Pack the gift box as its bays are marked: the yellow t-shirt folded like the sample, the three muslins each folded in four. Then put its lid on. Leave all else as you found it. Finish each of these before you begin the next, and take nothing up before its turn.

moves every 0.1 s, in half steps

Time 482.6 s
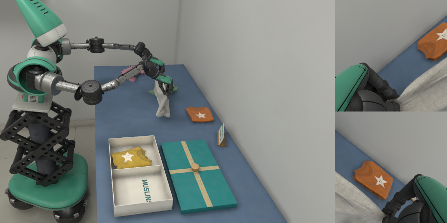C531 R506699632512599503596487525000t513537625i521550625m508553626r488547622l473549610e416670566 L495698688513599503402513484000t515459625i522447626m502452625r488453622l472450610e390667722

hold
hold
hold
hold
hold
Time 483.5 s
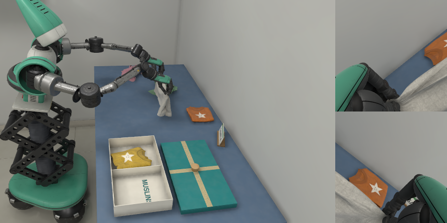C531 R507699634527596505593473524000t513537625i521549625m508553626r488547622l473549610e415672563 L496698689527596506405528484000t515459625i522447627m502452625r488453622l472450610e388668726

R502500513505500473500 L503502506505500473500
R501504512505500473500 L502504505504500475500
R492510507505498478500 L492510502502500479500
R480520503504498484500 L481520501502500483500
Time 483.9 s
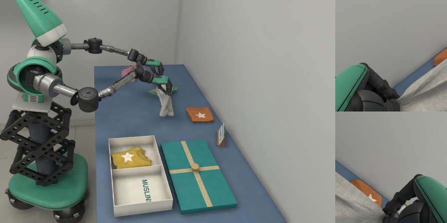C531 R507700636542590508587457524000t513537625i521549625m508553626r488547622l473549610e413677560 L496699690542590508411543485000t515459625i522447627m502452625r488453622l472450610e384672732

R476524499505500487500 L476524499503500486500
R475524500505500487500 L474524498502500488500
R476526499502500488500 L476524499502500488500
R473526499502500488500 L474526498504500488500
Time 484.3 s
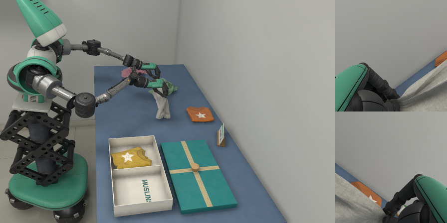C531 R502705636550586510583449523000t513537625i521549625m508553626r488547622l473549610e410682555 L491704690550586510415551485000t515459625i522447627m502452625r488453622l472450610e380677736

R470528497501500489500e486514479 L470528497503500490500
R465528497501500494500 L465528497501500494500
R463528496500500496500 L462528498501500494500e480512521
R462528498502500496500 L461528497
